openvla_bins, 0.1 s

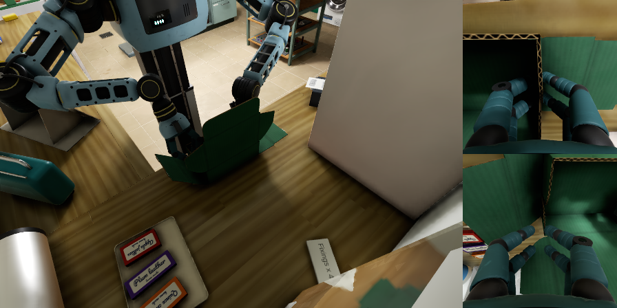R -124 2 715, 39 80 46, 79 -54 28, 13, tips 19 -15 131, 19 15 131, -19 15 131, -19 -15 131. L 58 -52 877, 6 65 76, 82 -46 33, 0, tips 19 8 129, 19 -5 128, -19 -6 129, -19 7 129. Base. Camera 656, -6 -65 -76

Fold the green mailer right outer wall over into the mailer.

116 129 124 142 125 126 53 128 127 128 128 129 128 128 129 128 128 127 128 128 128 127 128 128 128 0 128 128 128 128 128 128 128 128 128 128 128 128 128 128 128
